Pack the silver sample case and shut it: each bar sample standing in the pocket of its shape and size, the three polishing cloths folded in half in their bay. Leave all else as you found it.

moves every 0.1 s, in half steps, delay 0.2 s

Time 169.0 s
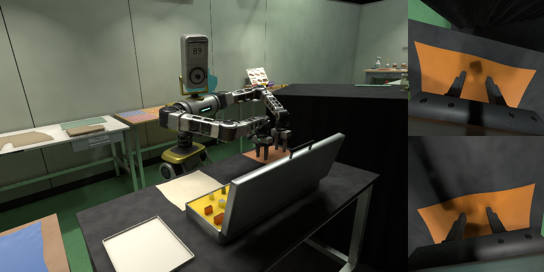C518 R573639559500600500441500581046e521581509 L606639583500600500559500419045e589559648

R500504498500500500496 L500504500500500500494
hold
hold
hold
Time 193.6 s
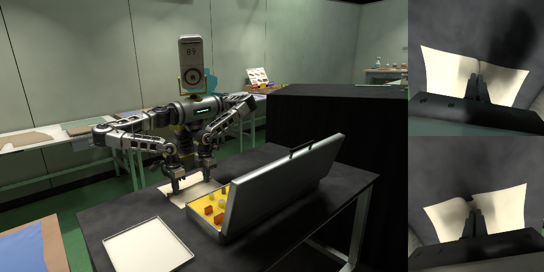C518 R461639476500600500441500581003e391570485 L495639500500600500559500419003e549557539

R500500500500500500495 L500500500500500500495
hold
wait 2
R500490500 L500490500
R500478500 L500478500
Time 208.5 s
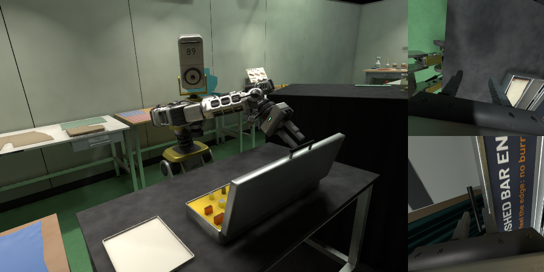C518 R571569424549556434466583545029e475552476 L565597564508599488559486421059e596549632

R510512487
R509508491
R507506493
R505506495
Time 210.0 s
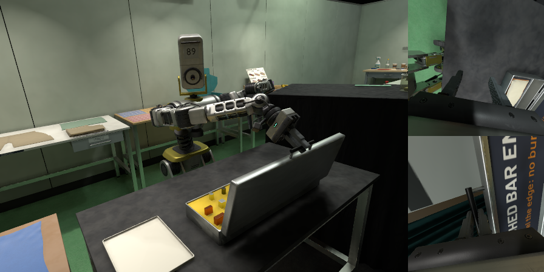C518 R575572420550555433467583544012e480555478 L565597564508599488559486421059e596549632

R476492529
R474494531
R474494533
R474496533e471490488
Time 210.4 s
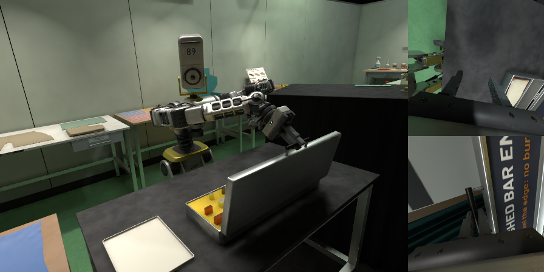C518 R572570425550555433467583544012e475554475 L565597564508599488559486421059e596549632

R474498533e471488490
R474500533
R474502533
R474504531
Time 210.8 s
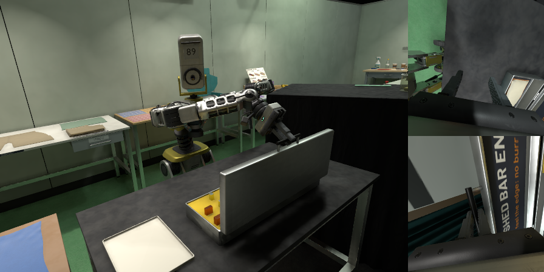C518 R566569432550555433467583544012e468552473 L565597564508599488559486421059e596550632

R474506531
R474508531
R474508531
R474510531
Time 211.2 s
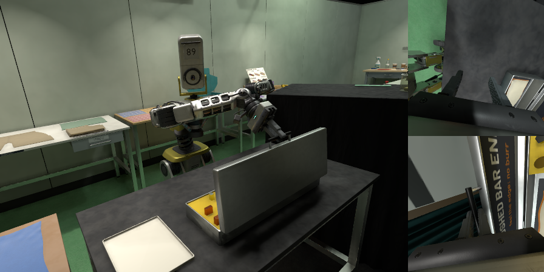C518 R561569439550555433467584544012e463551471 L565597564508599488559486421059e596549632

R476512531
R476512529
R476514529
R476516529
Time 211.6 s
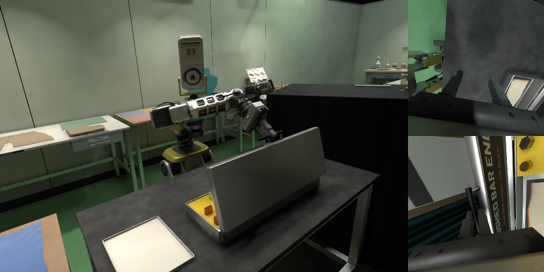C518 R556570446550555433467583544012e458552470 L565597564508599488559486421059e596550632

R476516529e486494498
R477518527e486496498
R477518527
R477520527
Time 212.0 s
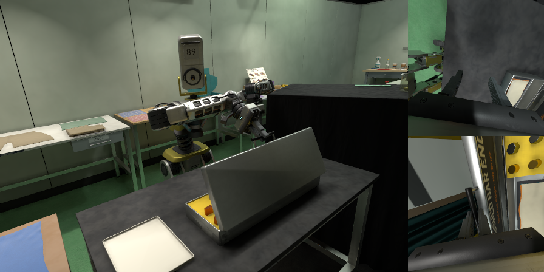C518 R551573453550555433467583544012e455552469 L565597564508599488559486421059e596549632

R479520526
R479522526
R479522526
R479524524
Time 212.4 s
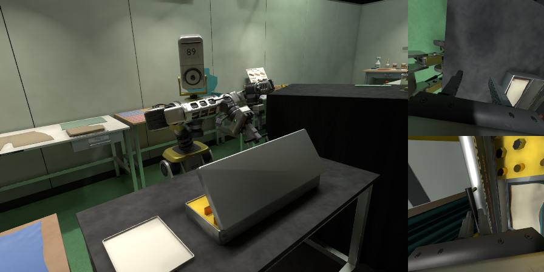C518 R546577459550556434467583545012e452553468 L565597564508599488559486421059e596550632

R481524524
R481524522
R481526522
R481528522
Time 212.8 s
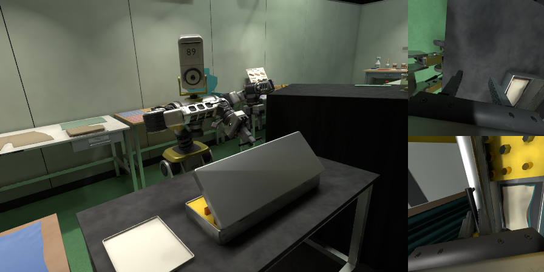C518 R542582465550556434467583545012e451555468 L565597564508599488559486421059e596549632

R483528522
R483530520
R483530520
R484532518
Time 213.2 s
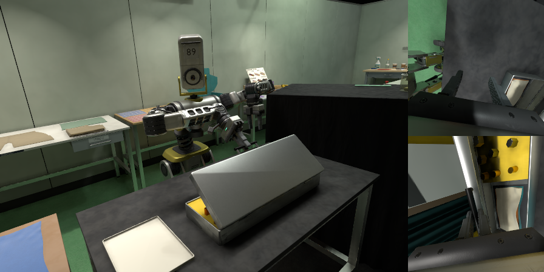C518 R538588470550556433467583545012e450558467 L565597564508599488559486421059e596549632

R486532518e504506500
R486534516e504510500
R488534517 L500500500
R488534515
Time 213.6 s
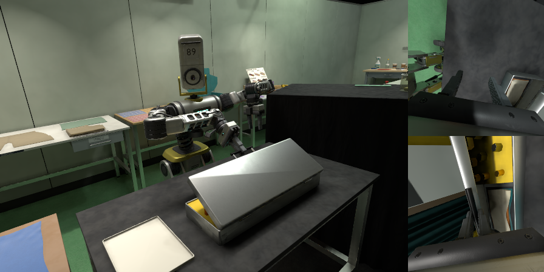C518 R535596475550556434467583545012e450561467 L565597564508599488559486421059e596549632

R488534515
R488538513
R491538511
R493534509
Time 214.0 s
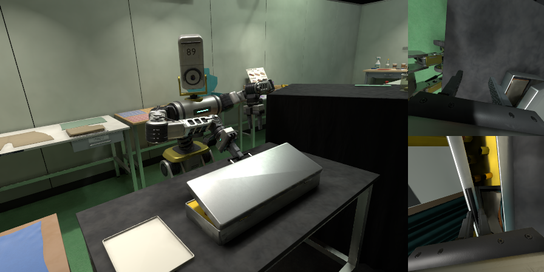C518 R532604478550556434467583545012e451566467 L565597564508599488559486421059e596549632

R493528507
R495520505
R496514503
R498508502
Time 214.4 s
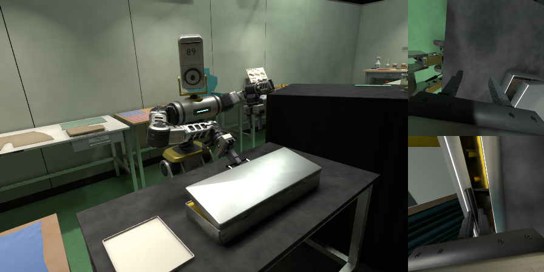C518 R530611480550556434467583545012e452569467 L565597564508599488559486421059e596549632

hold
hold
R498502500
R498506502
R498510502
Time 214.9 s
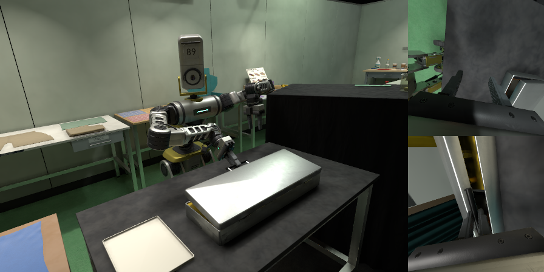C518 R530613481550556434467583545012e452571467 L565597564508599488559486421059e596549632

R498512504
R498514504
R498516504e504500500
R498516502e502502500
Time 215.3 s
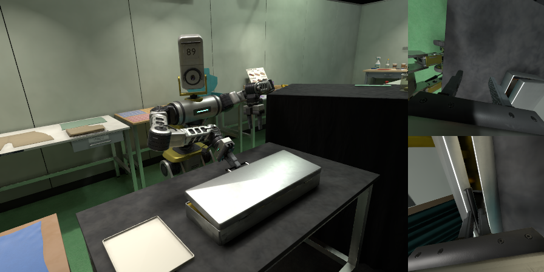C518 R530615481550556433467583545012e452572467 L565597564508599488559486421059e596549632

R498514502
R498516502
R498516502
R498514502
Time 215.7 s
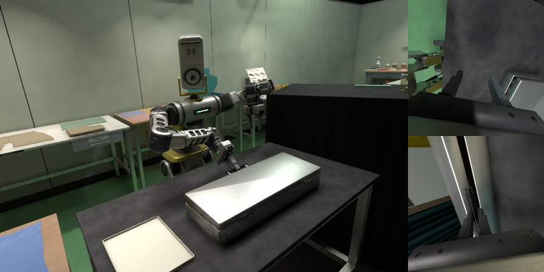C518 R529619481550556434467583545012e453574467 L565597564508599488559486421059e596550632

R498512502
R498508502
R500504500
R500502500
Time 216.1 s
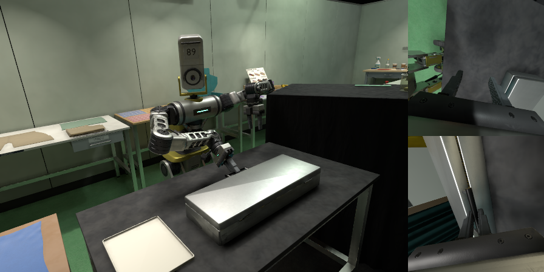C518 R529622482550556434467583545012e453575467 L565597564508599488559486421059e596550632

hold
hold
R500500500500500500512
hold
hold
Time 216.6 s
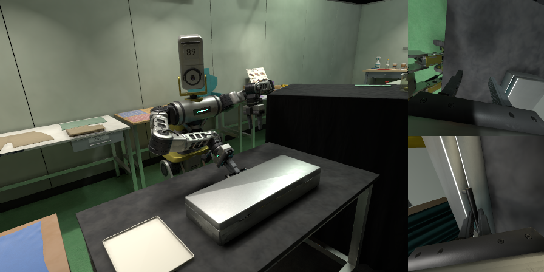C518 R529622482550556434467583545012e453576467 L565597564508599488559486421059e596550632

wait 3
R495496505 L500500500502500500507
R491492511 L500500500502500500512
R488486517 L500500500500500500500
R485482520 L500500500500500500506
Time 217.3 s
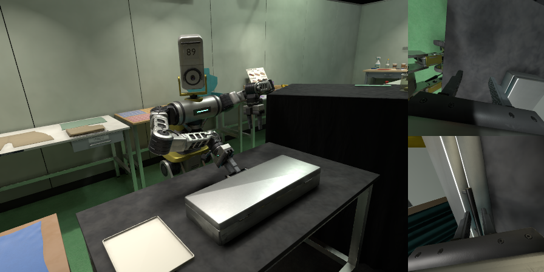C518 R528622483550556434467583545024e453576467 L565597564508599489559486420071e596549632

R481480522
R479480520500500502512 L500500500500500500505
R470476518505500505500
R460472515513500510529 L500500500500500500506
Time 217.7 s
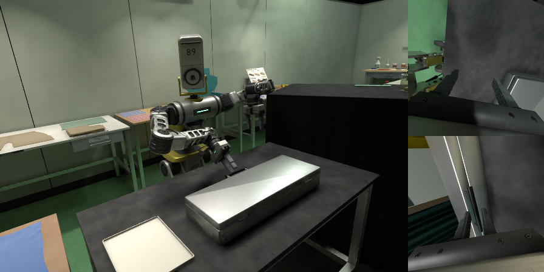C518 R525619486550556434467583545024e454575467 L565597564508599489559486420077e596549632

R459474507515502512500e468470494
R476486501509502507500
R492496499
hold
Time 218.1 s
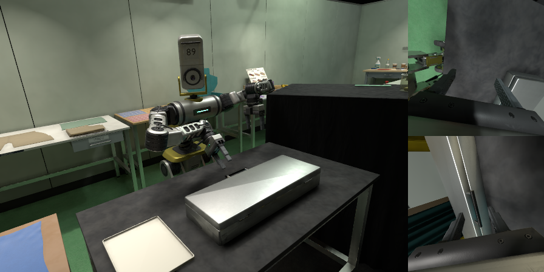C518 R518613489546563438462577551054e449571466 L565597564508599489559486420088e596549632

R500500500
hold
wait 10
R498496502505500505505 L500500500500500500522
R496490503511500509515
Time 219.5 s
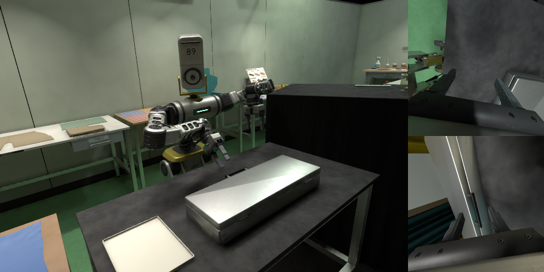C518 R517613489545564438462576552054e448570466 L565597564508599489559486420088e596549632

R491482505519500512500
R489478507524500517510
R487476506524500519500
R487476508524500519510
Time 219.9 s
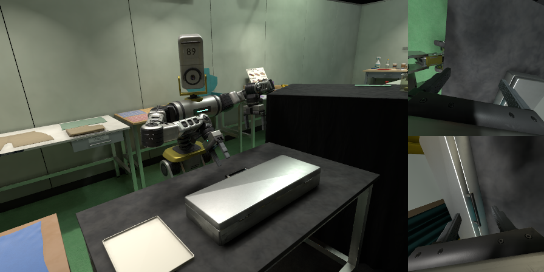C518 R515610490540574446456568559080e446568466 L565597564508599489559486420110e596549632

R487474508526500517500
R487474508526500517510
R487474508526500519500
R487474510524498519507
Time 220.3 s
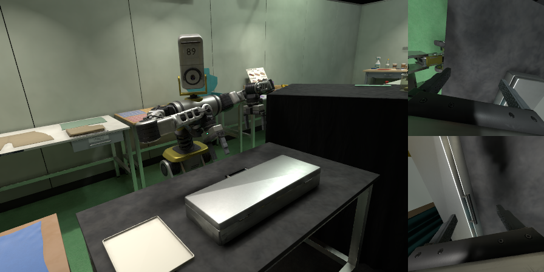C518 R512604492529587461448549570100e443563466 L565597564508599489559486420110e596549632

R489476509522498517500
R491480507520500515504
R493486505515500510500
R494490503509500507500
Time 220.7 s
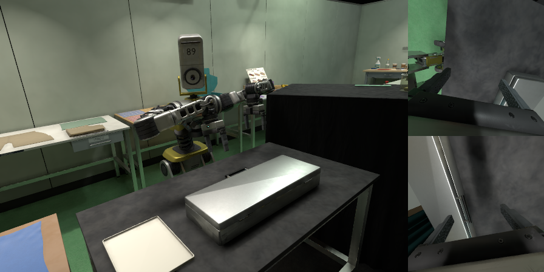C518 R510599494517596478442528577110e442560466 L565597564508599489559486420110e596549632

R496494502
hold
R500500500500500500500
hold
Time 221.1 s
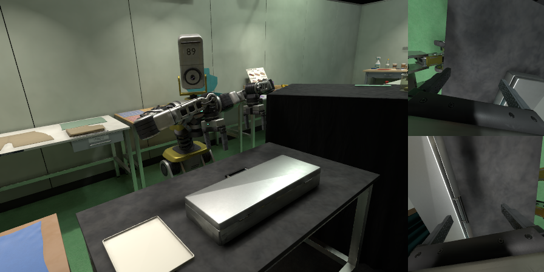C518 R509597495513598484441521578110e442559466 L565597564508599489559486420110e596549632

hold
hold
hold
hold
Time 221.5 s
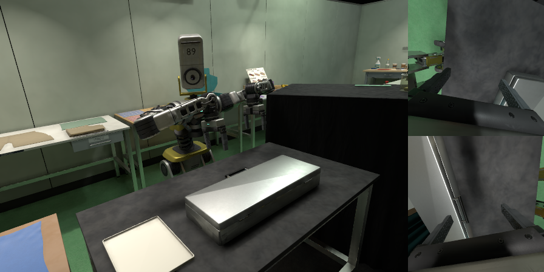C518 R509597495513598484441521578110e442559466 L565597564508599489559486420110e596549632

hold
hold
hold
hold
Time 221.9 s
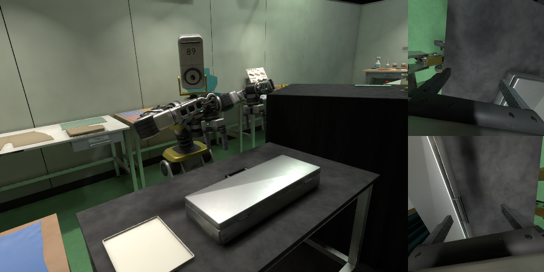C518 R509597495513598484441521578110e442559466 L565597564508599489559486420110e596549632

done
